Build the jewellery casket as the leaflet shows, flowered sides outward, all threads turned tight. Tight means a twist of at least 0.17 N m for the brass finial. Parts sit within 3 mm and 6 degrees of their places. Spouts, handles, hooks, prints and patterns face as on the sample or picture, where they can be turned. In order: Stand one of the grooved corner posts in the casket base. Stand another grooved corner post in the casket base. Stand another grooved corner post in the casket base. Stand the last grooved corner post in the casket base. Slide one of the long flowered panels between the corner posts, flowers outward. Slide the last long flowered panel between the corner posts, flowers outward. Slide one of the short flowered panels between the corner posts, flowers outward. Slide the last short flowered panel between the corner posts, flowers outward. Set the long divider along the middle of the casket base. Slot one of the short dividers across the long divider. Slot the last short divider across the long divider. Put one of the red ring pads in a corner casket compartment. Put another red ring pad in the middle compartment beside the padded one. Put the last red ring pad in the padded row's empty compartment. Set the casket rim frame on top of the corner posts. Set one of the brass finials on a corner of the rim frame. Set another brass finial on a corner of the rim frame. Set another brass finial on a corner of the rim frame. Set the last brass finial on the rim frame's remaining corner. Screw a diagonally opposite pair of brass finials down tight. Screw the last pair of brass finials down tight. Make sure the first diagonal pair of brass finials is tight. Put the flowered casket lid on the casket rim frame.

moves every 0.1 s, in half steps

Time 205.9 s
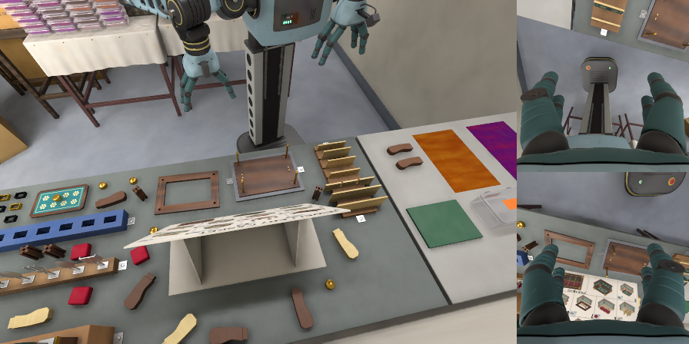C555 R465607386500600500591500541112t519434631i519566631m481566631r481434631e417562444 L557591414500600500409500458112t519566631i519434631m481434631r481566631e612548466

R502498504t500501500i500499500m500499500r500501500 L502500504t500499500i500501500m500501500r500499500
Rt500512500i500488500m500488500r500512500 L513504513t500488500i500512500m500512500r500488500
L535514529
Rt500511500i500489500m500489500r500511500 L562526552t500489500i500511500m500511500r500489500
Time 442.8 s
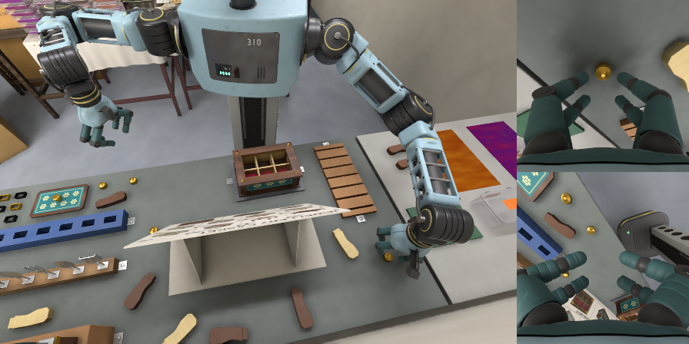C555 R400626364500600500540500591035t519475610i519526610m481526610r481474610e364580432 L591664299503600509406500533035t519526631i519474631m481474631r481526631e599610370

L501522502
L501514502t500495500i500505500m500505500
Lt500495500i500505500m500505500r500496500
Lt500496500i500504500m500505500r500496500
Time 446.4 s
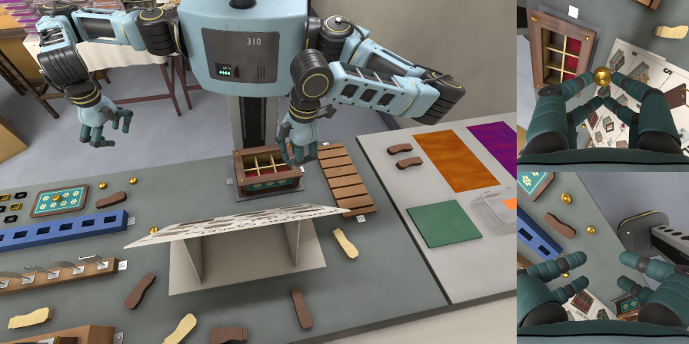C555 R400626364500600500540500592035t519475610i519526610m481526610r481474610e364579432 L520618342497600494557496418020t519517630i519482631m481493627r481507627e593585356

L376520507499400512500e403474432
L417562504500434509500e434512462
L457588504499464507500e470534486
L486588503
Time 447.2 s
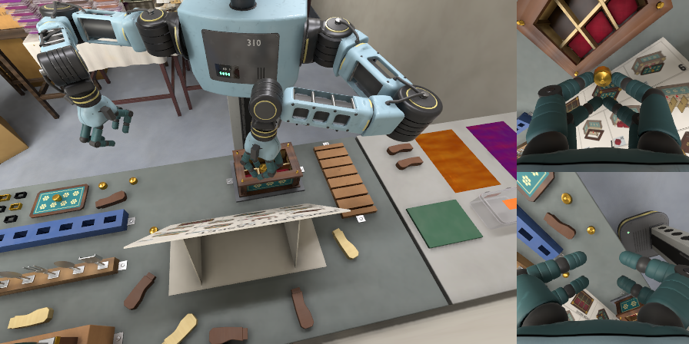C555 R400626364500600500540500592035t519475610i519526610m481526610r481474610e364580432 L502634342495599491589500454020t519517630i519482631m481493627r481507627e581588348

Lt500497499i500507498m500495502r500505502
Li500506498m500494502r500506502
hold
hold
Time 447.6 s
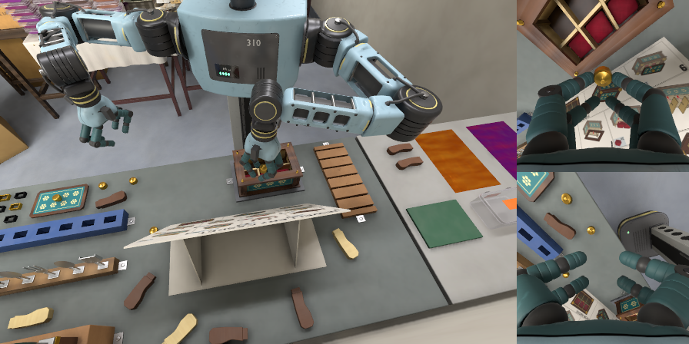C555 R399627364500600500540500591035t519475610i519526610m481526610r481474610e364580432 L502635342495599491589500454021t519518630i519481631m481488629r481512629e581588348

B497500504
B490498517
B480496535
L502496508500500500500 B471494551
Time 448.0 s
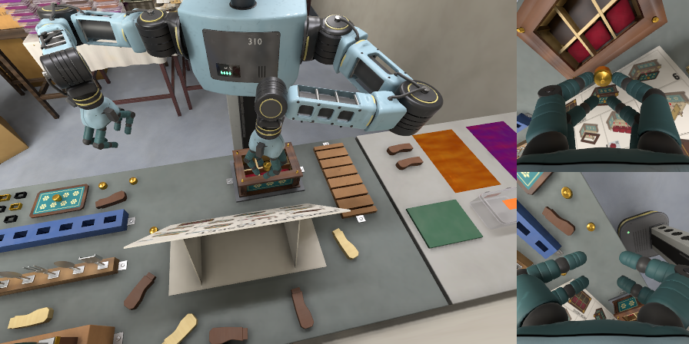C555 R403627363500600500536500593035t519475610i519526610m481526610r481474610e364580430 L506635346495599491591500458021t519518630i519481631m481487629r481513629e585588357

B464493560
B462492564
B463493563
B468494556
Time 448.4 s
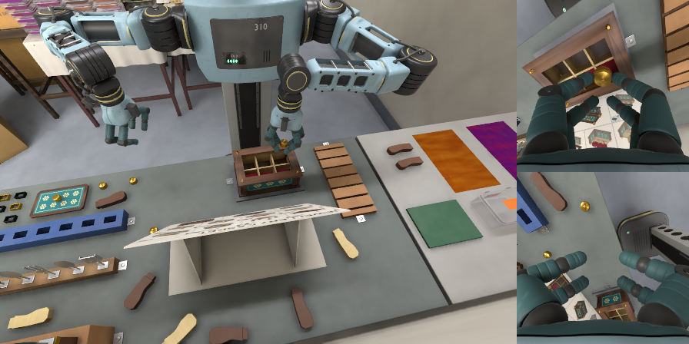C555 R415626365500600499518500598035t519475610i519526610m481526610r481474610e365580422 L520634368497599490597500476021t519518630i519481631m481487629r481513629e595588391

B476495543
B486497525
hold
hold
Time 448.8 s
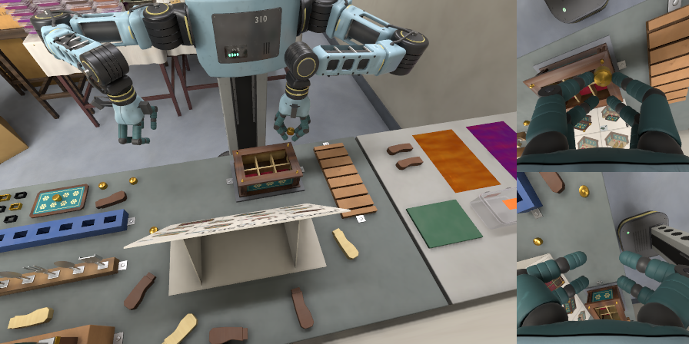C555 R420626366500600500509500600035t519475610i519526610m481526610r481474610e365580418 L525634377498599490599500484021t519518630i519481631m481487629r481513629e598588407

hold
hold
hold
L499522507
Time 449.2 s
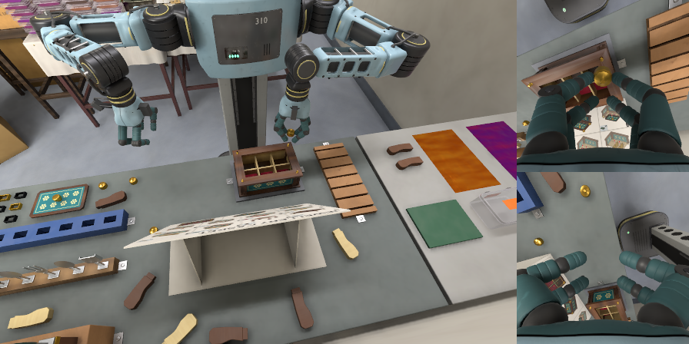C555 R421627365500600500509500600035t519475610i519526610m481526610r481474610e365580418 L525634376498599490599500484021t519518630i519481631m481487629r481513629e598588407

L496548506500502500500
L497562504
L500556504i500507498m500501500r500499500
L500536504t500495499i500509497m500503499r500498499
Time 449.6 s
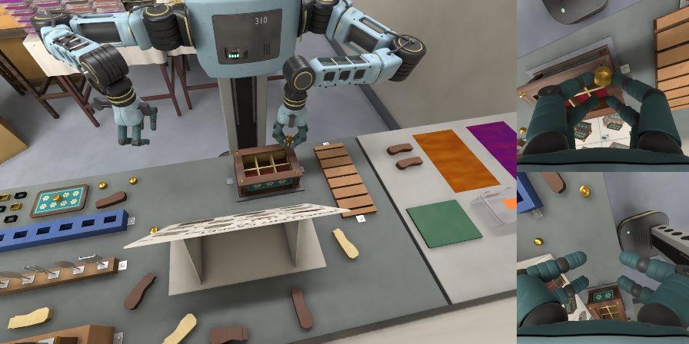C555 R420627365500600500509500600035t519475610i519526610m481526610r481474610e365580418 L524643377498600490599500483021t519518630i519481631m481487629r481513629e597592407

Lt500494499i500510497m500504499r500497499
Lt500495499i500509498m500502500r500498500
Lt500497500i500505499m500498501r500502501
Lt500497499
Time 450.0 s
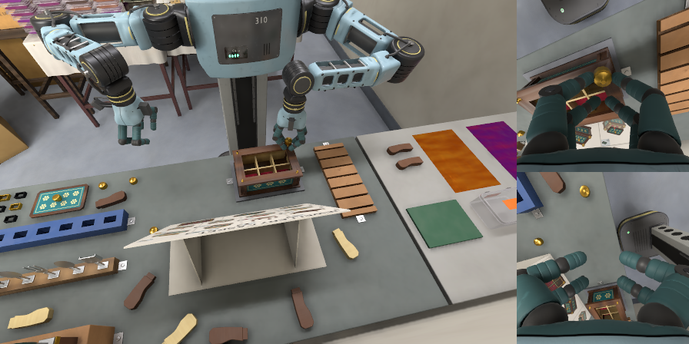C555 R420627365500600500509500600035t519475610i519526610m481526610r481474610e365580418 L524645377498600490599500483020t519518631i519482631m481489629r481511629e597593408

hold
hold
L503502501498490496500
L504506500499480494500
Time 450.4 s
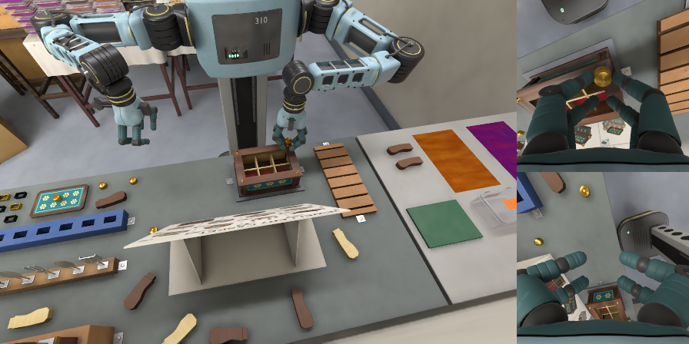C555 R420627365500600500509500600035t519475610i519526610m481526610r481474610e365580418 L524646377499599490599500484020t519518631i519482631m481487629r481513629e597593407

L504508500498478492500
L504508500
L503508501499492498500
L501508502500500500500
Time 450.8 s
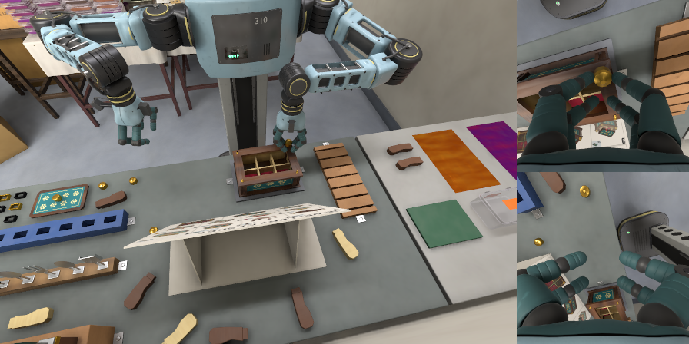C555 R420627365500600500509500600035t519475610i519526610m481526610r481474610e365580418 L525647377503599490600496494020t519518631i519482631m481487629r481513630e596594406

L499504503500512500500
L497502504500530500500
L493500504500554500500
L492498506500576500500i500506498
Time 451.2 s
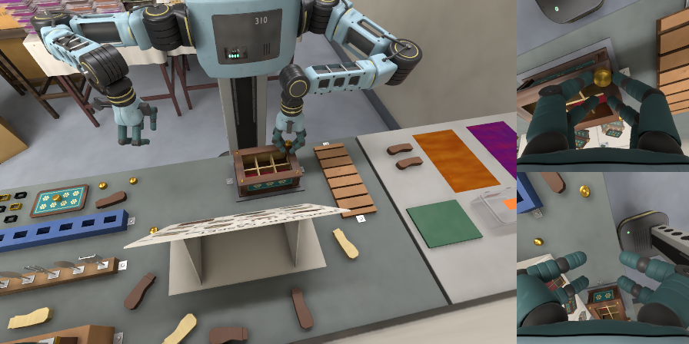C555 R420627365500600500509500600035t519475610i519526610m481526610r481474610e365580418 L524648377502599489598496480021t519518631i519481631m481487629r481513630e596594406

L489498510500600500500
L487498513498620501500i500507498e507484505
L488500515498632501500t500495499i500508497m500502499r500498499
L491500518500636500500i500510497m500503499r500497499
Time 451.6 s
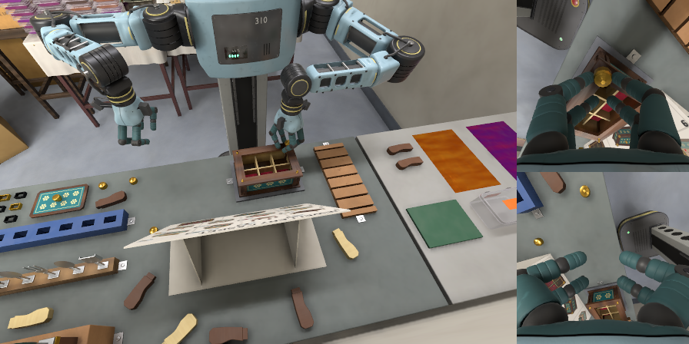C555 R420627365500600500509500600035t519475610i519526610m481526610r481474610e365580418 L522648378495599490565496424020t519518631i519482631m481487629r481513629e597592407

L495498521500636500500t500493498i500511496m500504498r500496498
L497498521500636500500i500512495m500505498r500495498
L502498521500636500500t500492497i500513495m500505498r500495498
L506498521500638500500m500503499r500497499
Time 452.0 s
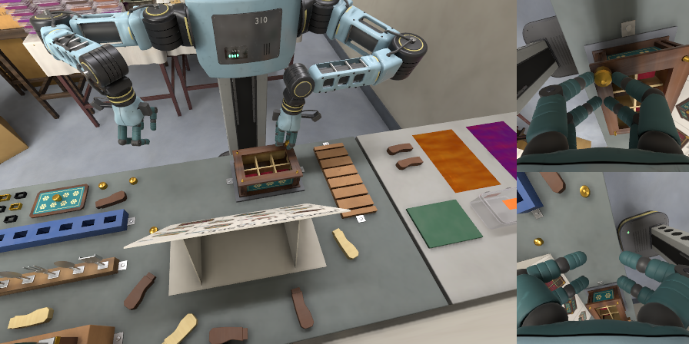C555 R420627365500600500509500600035t519475610i519526610m481526610r481474610e365580418 L521648381490599497491496401019t519518631i519482631m481492627r481508627e599591408

L510498520500638500500e503490501
L512498519500638500500e498486496
L514498515500638500500
L517498512500638500500
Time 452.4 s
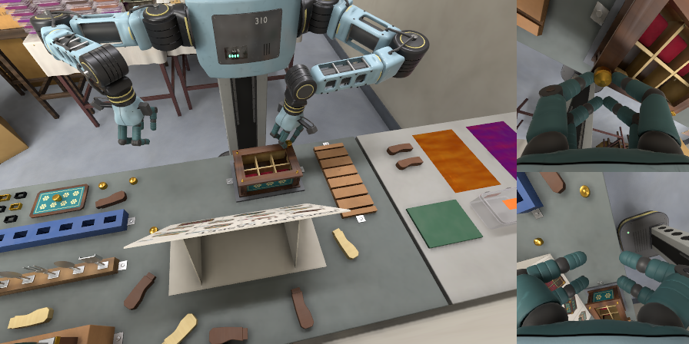C555 R420627365500600500509500600035t519475610i519526610m481526610r481474610e365580418 L522648385491599506421496439019t519518631i519482631m481493627r481508627e599589408

L520498508500638500500
L521498505498636501500
L521498501498636501500
L519498497500636500500
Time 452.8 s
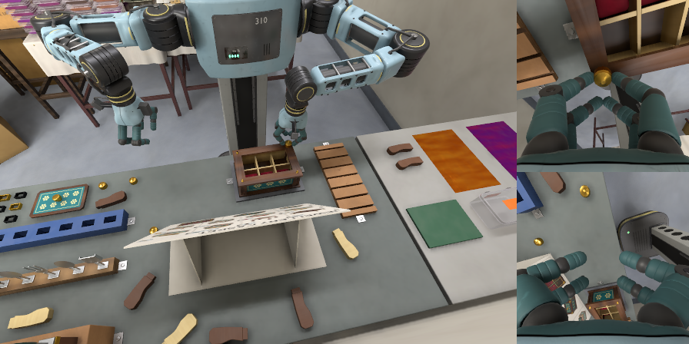C555 R420627365500600500509500600035t519475610i519526610m481526610r481474610e365580418 L526648385497599510401496515019t519518631i519482631m481493627r481508627e598589407

L517498494499638498500e492484488
L515498490499638498500
L513498487499638498500
L511498486500638500500
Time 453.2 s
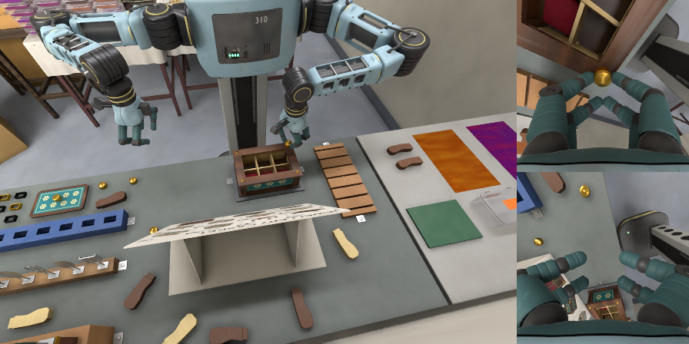C555 R421627365500600500509500600035t519475610i519526610m481526610r481474610e365580418 L529648384506599509443497582019t519518631i519482631m481493627r481508627e596586405

L505496484500638500500
L503498483500636500500
L499498485500636500500
L495498485500636500500
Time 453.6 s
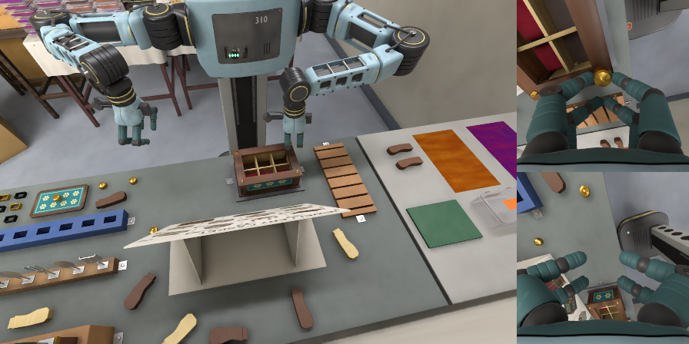C555 R421627365500600500509500600035t519475610i519526610m481526610r481474610e365580418 L529648380511599502520496598019t519518631i519482631m481493627r481508627e595585404

L491496487500638500500
L489498488498630501500e499482498
L492498493500592500500e499484498
L496496497500550500500e500492500
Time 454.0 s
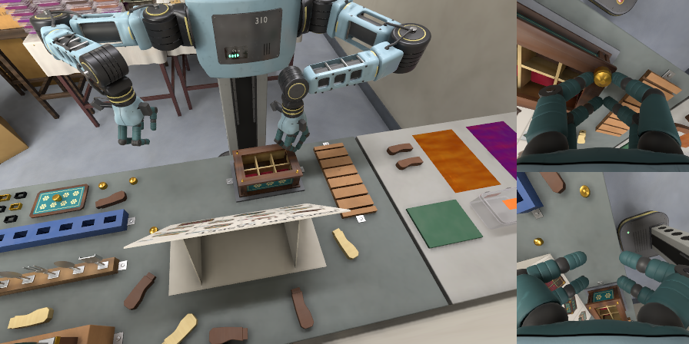C555 R420627365500600500509500600035t519475610i519526610m481526610r481474610e365580418 L528648377509599494581496559019t519518631i519482631m481493627r481508627e595583404

hold
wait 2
L502498504
L502500504t500496499i500507498
L502500504500504500500t500501500i500501500m500499500r500499500
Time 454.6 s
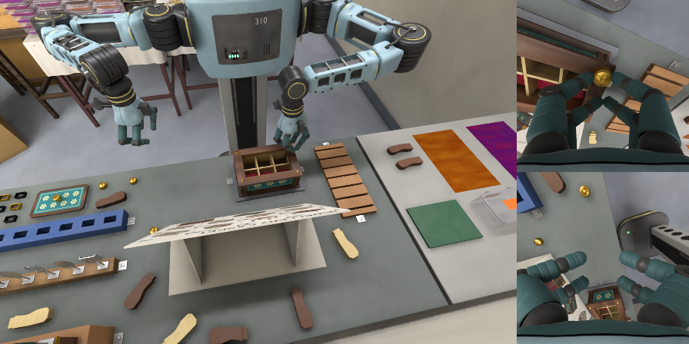C555 R420627365500600500509500600035t519475610i519526610m481526610r481474610e365580418 L527648377509599493585496552020t519518631i519482631m481493627r481508627e595583404

Lt500502500i500498500m500498500r500502500
L501498502500500500500t500504500i500496500m500496501r500505501
L501486502501496502500t500506500i500495500m500490502r500510502
L501466502503496505500t500504500m500488502r500511502
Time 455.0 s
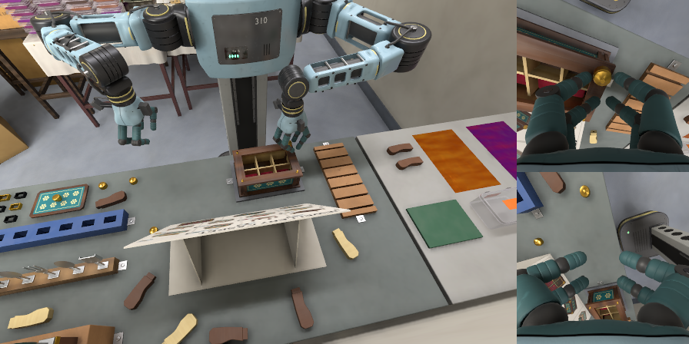C555 R420627365500600500509500600035t519475610i519526610m481526610r481474610e365580418 L527647377508599493585496552030t519523631i519477631m481487628r481514628e595582404

L503454501507498510500m500489502r500510502
L503450501510500515500m500492502r500508502
L503462501512500514500
L503478501507500510500m500497501
